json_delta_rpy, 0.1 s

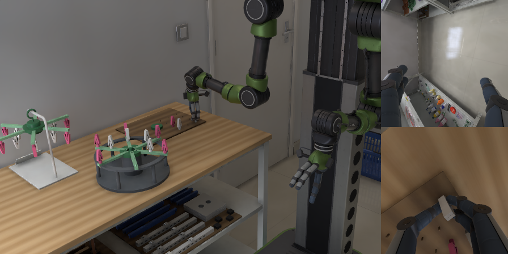R 78 -646 34, 5 10 -99, 48 87 11, 0, tips 0 -9 144, 12 11 146, -12 6 145. L 431 220 124, 71 1 -71, -71 0 -71, 126, tips 0 75 145, 12 -74 147, -12 -74 147. Base. Camera 1574 922 955, -62 -67 -41, -71 70 -5

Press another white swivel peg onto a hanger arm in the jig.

{"right": {"position": {"x": 8.5, "y": 3.5, "z": 13.1}, "rotation": {"roll": -0.1, "pitch": -0.2, "yaw": 1.0}}}
